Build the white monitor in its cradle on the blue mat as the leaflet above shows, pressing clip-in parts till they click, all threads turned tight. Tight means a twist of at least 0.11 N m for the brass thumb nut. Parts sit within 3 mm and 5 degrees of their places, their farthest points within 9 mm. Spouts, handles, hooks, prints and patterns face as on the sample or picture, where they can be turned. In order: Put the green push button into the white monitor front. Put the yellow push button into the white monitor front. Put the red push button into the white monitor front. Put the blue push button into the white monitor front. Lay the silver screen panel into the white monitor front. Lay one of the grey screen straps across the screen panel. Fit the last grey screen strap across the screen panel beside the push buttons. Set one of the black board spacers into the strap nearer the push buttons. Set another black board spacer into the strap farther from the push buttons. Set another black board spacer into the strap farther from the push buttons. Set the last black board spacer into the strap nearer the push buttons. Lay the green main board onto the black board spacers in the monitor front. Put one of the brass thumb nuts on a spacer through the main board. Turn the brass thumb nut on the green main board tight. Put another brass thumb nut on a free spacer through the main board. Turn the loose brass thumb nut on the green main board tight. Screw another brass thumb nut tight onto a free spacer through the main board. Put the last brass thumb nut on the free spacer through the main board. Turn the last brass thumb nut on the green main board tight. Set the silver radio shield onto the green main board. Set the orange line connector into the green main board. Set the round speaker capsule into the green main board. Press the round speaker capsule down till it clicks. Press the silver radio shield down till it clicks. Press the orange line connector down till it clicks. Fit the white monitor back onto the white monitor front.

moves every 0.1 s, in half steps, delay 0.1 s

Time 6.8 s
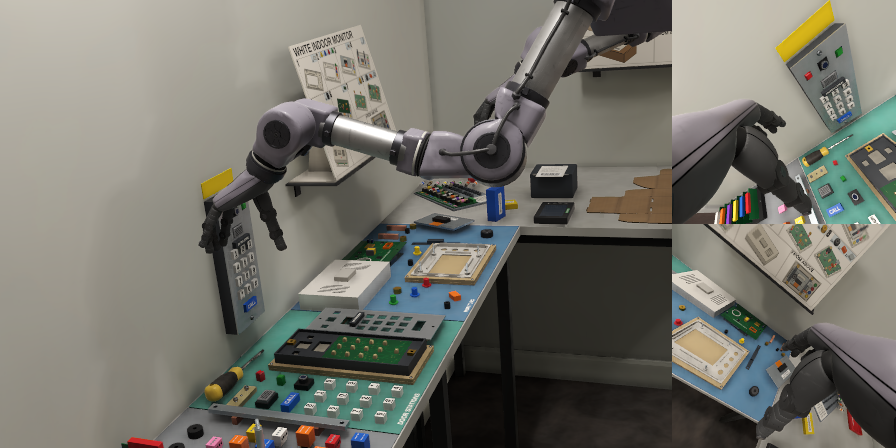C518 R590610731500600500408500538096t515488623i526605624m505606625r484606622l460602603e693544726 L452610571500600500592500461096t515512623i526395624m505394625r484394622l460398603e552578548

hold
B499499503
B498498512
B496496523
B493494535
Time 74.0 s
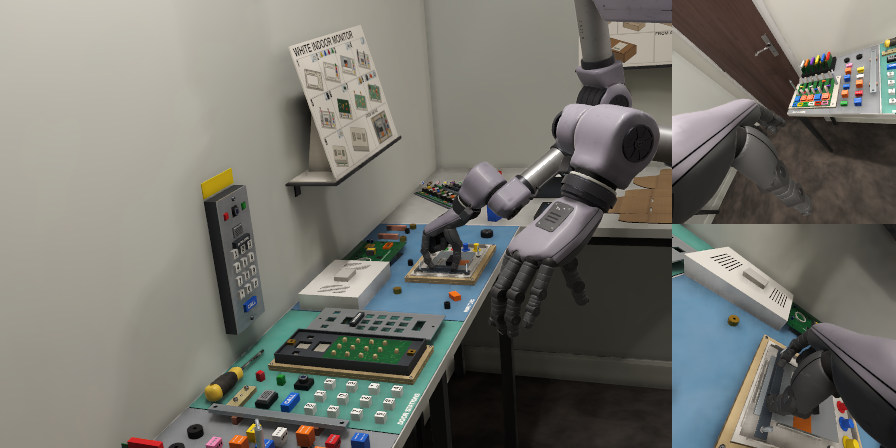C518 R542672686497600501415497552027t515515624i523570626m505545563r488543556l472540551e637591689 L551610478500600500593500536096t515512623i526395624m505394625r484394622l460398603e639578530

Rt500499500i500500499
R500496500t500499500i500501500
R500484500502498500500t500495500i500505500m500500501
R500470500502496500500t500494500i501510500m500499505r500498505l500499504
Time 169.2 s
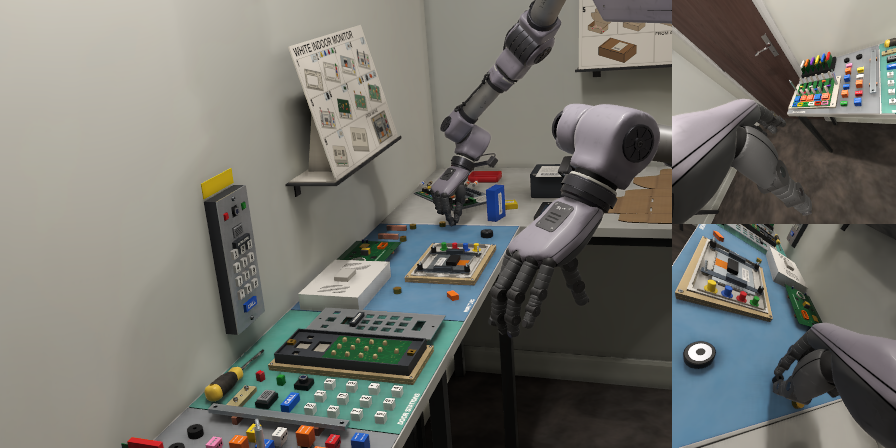C518 R560671761500600500418500443000t514535625i521556626m505544568r489540560l473538555e616555750 L551610478500600500593500536096t515512623i526395624m505394625r484394622l460398603e639578530

R513480392498484502500m500501498r500501498l500501499
R511480390496482500500
R511480388496482500500
R511482388496482500500
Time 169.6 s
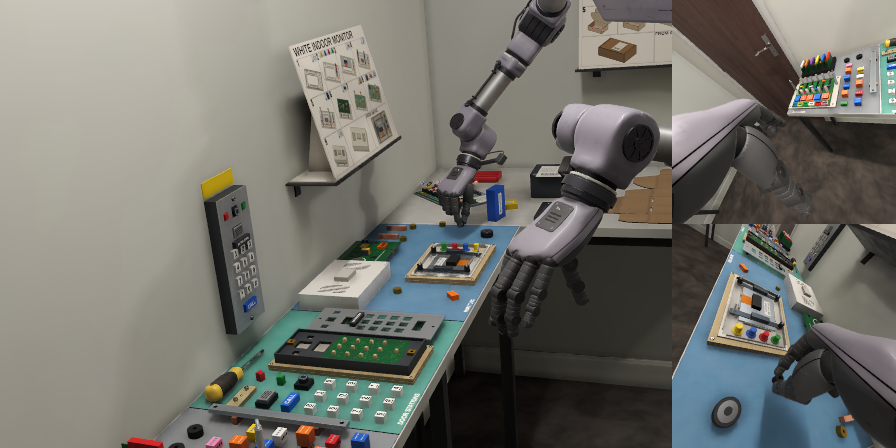C518 R563666739500600498425499434000t514535625i521556626m505545566r488541558l473539554e623550754 L551610478500600500593500536096t515512623i526395624m505394625r484394622l460398603e639578530

R509482388496482502500
R507480392496484502500
R506484403498486502500
R507496421498488502500
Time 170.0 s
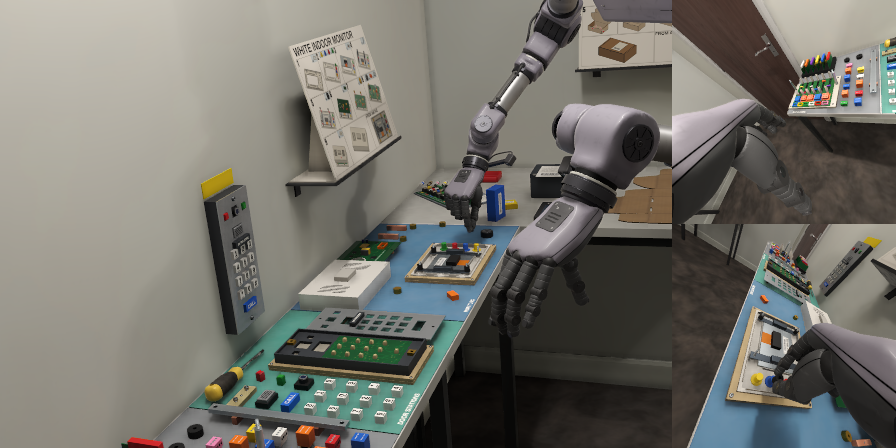C518 R565662715499600496434496425000t514535625i521556626m505545566r488541558l473539554e634555749 L551610478500600500593500536096t515512623i526395624m505394625r484394622l460398603e639578530

R504510445500490502500t504509498l500501499
R501522474500494500500
R501528492
R500520500500498500500
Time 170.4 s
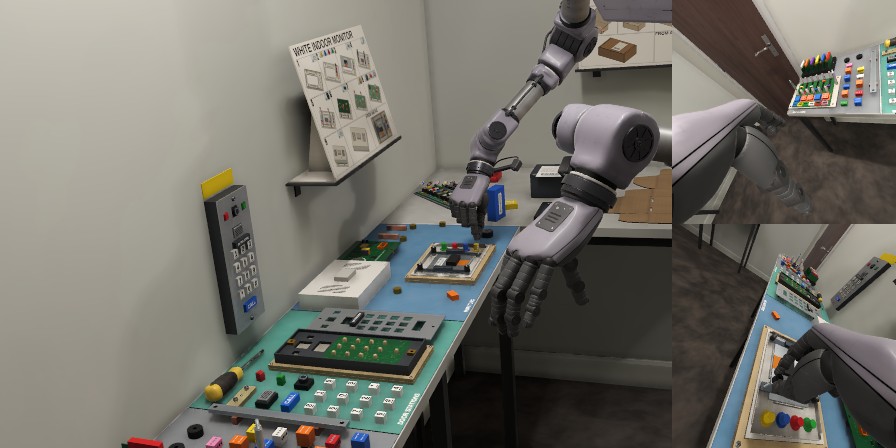C518 R566665705499600496438496421001t516535625i521556626m505545566r488541558l472540553e637563743 L551610478500600500593500536096t515512623i526395624m505394625r484394622l460398603e639578531

hold
R500502500
hold
hold
hold
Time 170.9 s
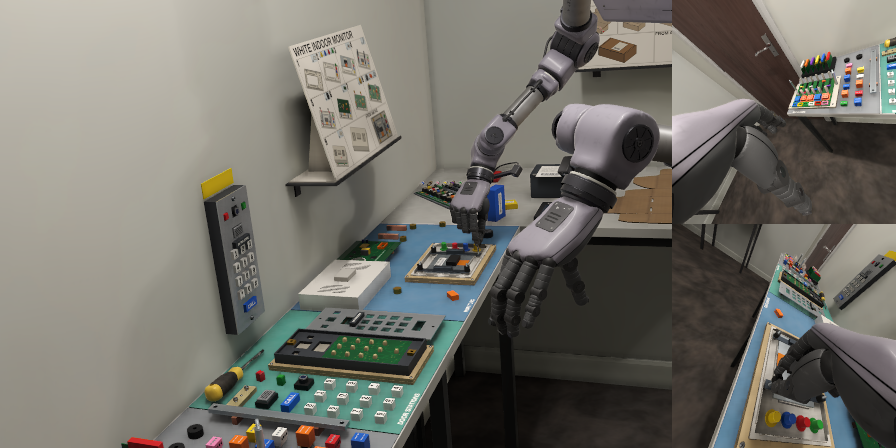C518 R566667705499600496439496421001t516535625i521556626m505545566r488541558l472540553e637564742 L551610478500600500593500536096t515512623i526395624m505394625r484394622l460398603e639578530

R498504500
R496506500
R498508498
R500510500
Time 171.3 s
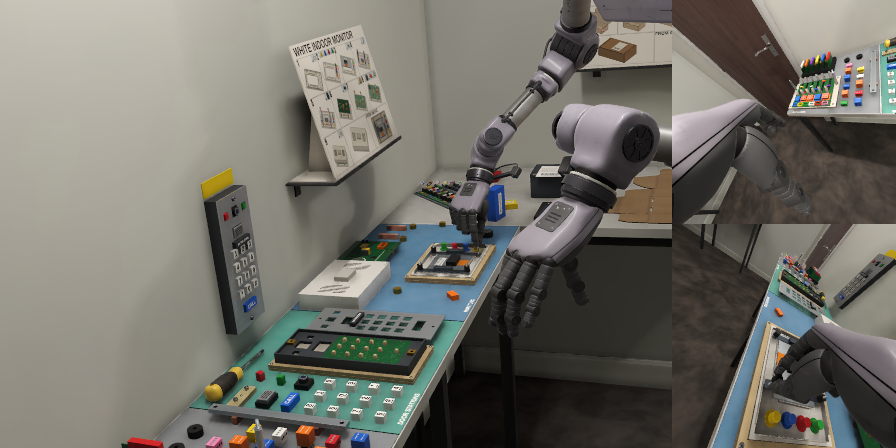C518 R566668705499600496439496421001t516535625i521556626m505545566r488541558l472540553e637565741 L551610478500600500593500536096t515512623i526395624m505394625r484394622l460398603e639578530

hold
hold
hold
R500508500
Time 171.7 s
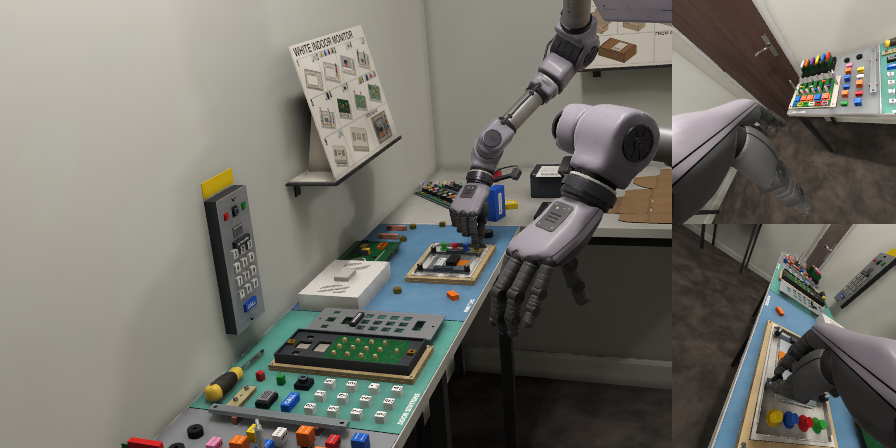C518 R566669706499600496439496421001t516535625i521556626m505545566r488541558l472540553e637565740 L551610478500600500593500536096t515512623i526395624m505394625r484394622l460398603e639578530

R500516500
R500518498
R500516500
R500510500
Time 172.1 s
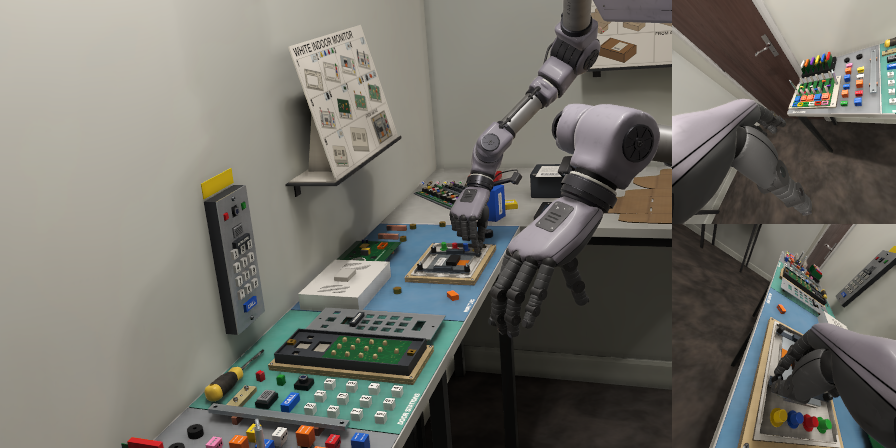C518 R566672705499600496439496421001t516535625i521556626m505545566r488541558l472540553e636568738 L551610478500600500593500536096t515512623i526395624m505394625r484394622l460398603e639578530

R500504500
hold
hold
R500502500500502500500t501507498i499493498
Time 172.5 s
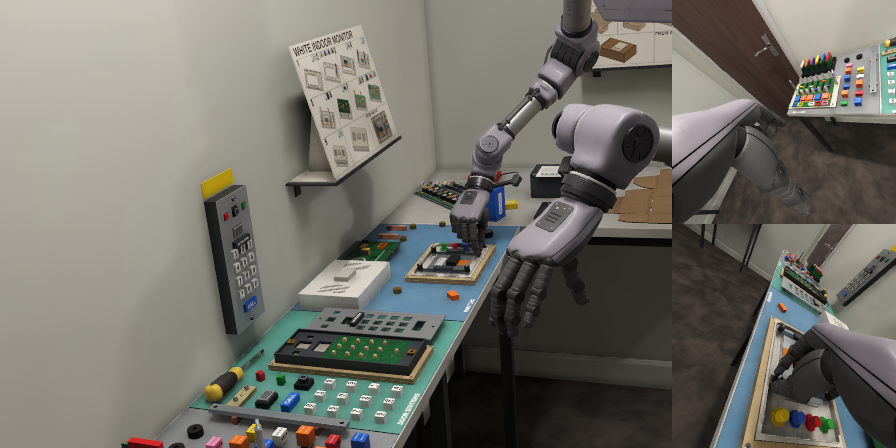C518 R566672705499600496439496421001t516535625i521556626m505545566r488541558l472540553e636568738 L551610478500600500593500536096t515512623i526395624m505394625r484394622l460398603e639578530

Rt501502499i500498499
Rt500499500i500501500
hold
R500500500t500499500i500501500
R500496500t500499500
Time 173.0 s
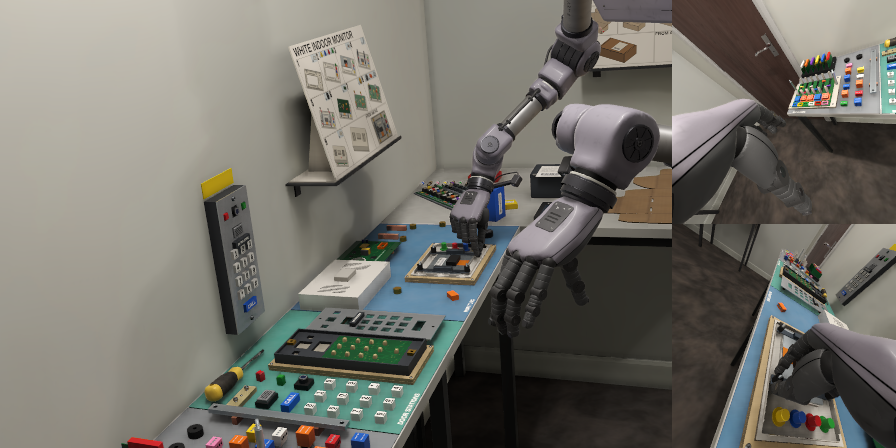C518 R566673705499600496438496421003t515533625i521558626m505545566r488541558l472540553e636568737 L551610478500600500593500536096t515512623i526395624m505394625r484394622l460398603e639578530

R500486500t500497500i500503500
R500478502500498500500t500495500i500506500m500499503r500499502l500499502
R500474500t500496499m500499505r500499505l500499504
R500476500t500499499m500500506r500499506l500498505
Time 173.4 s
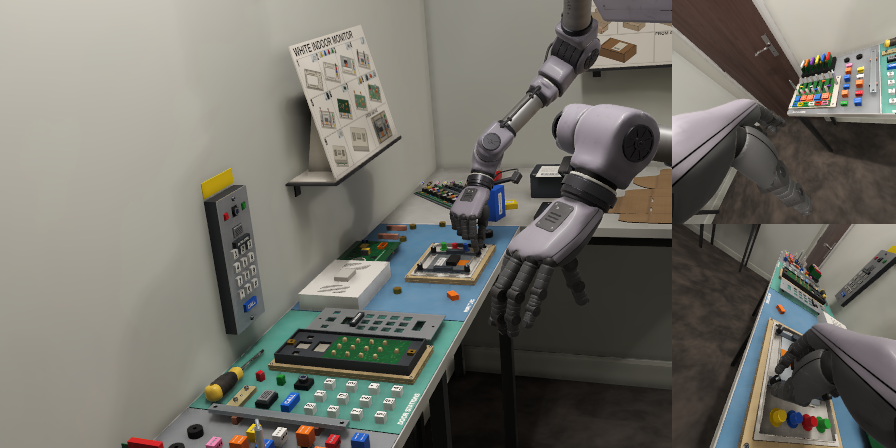C518 R566669706499600496439496421008t515529625i522562626m505544567r488541559l473539554e637565740 L551610478500600500593500536096t515512623i526395624m505394625r484394622l460398603e639578530

R500486500i500501499m500500505r500500505l500499504
R500494500r500500503l500499503
Rm500500502
Rm500500501
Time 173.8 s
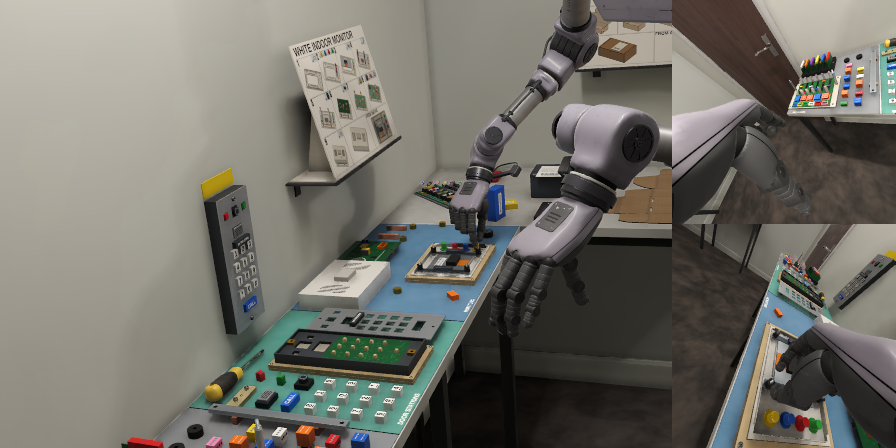C518 R566667705499600496439496421009t515529624i522564625m505544574r489540566l473537559e637564742 L551610478500600500593500536096t515512623i526395624m505394625r484394622l460398603e639578530

R498500500t499498500i500502500
R494492503498506500500t500495500i501505500
R487484506496510498500
R475486511496516497500t500497500
R463492512494524497500
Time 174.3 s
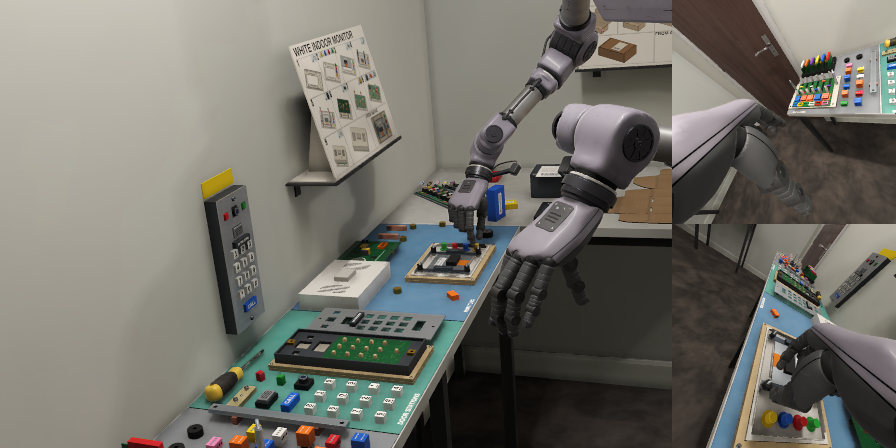C518 R564665706499600494435495424016t515525624i522568625m505544574r489540566l473537559e635562743 L551610478500600500593500536096t515512623i526395624m505394625r484394622l460398603e639578530

R454500516492530497500
R448502520491532495500
R444502521489534495500
R444504521489536495500
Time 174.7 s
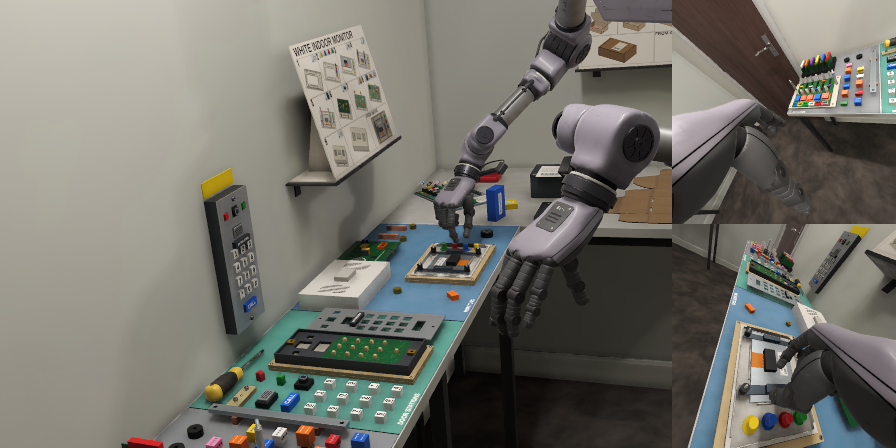C518 R554664710501599488420493441017t515525624i522569625m505544574r489540566l473537559e631565742 L551610478500600500593500536096t515512623i526395624m505394625r484394622l460398603e639578530

R444504521489538495500
R446504521491536495500
R446504521491536495500
R444504521492536497500
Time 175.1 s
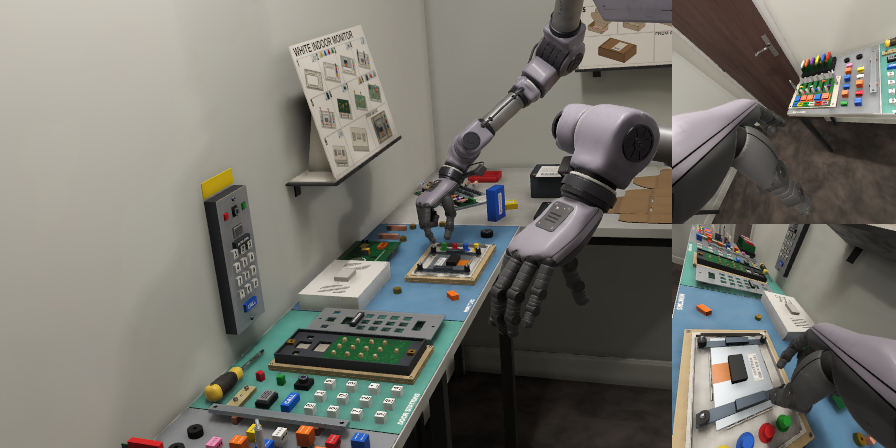C518 R542665714500598480407493465017t515525624i522569625m505544574r489540566l473537559e626569738 L551610478500600500593500536096t515512623i526395624m505394625r484394622l460398603e639578531

R444504521492536497500
R446504521489536495500
R446504521489536495500
R446504521491536495500
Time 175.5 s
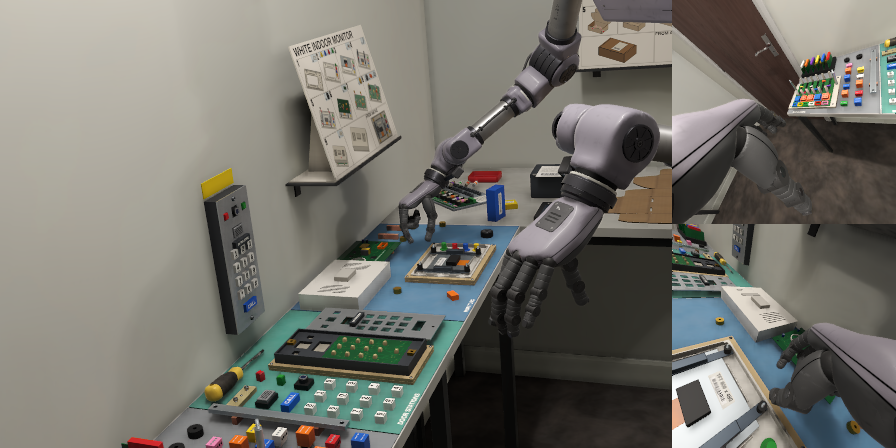C518 R530666718497596472401495491017t515525624i522569625m505544574r489540566l473537559e620574733 L551610478500600500593500536096t515512623i526395624m505394625r484394622l460398603e639578531

R446504521491536495500
R444504521491536495500
R444504523491538495500
R446504521491536495500
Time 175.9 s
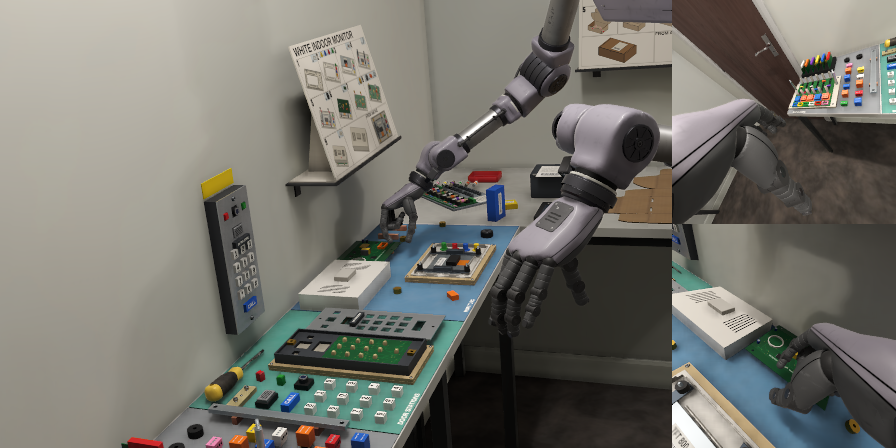C518 R518666722493594467402499518017t515525624i522569625m505544574r489540566l473537559e613578727 L551610478500600500593500536096t515512623i526395624m505394625r484394622l460398603e639578531

R446506519489536495500
R446504521492534497500
R450504520494532497500
R457504515494526497500
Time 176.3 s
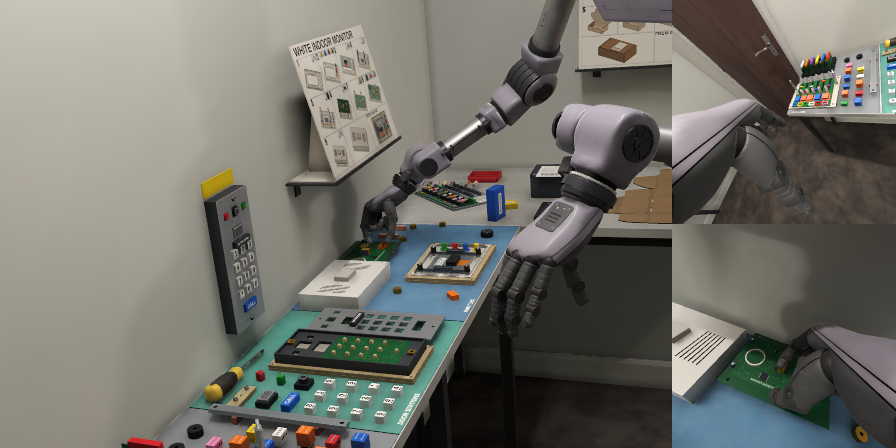C518 R506667726487592462410505543017t515525624i522569625m505544574r489540566l473537559e602580720 L551610478500600500593500536096t515512623i526395624m505394625r484394622l460398603e639578531

R471508510496520497500
R483510508498514498500
R494508503498508498500
R498504500
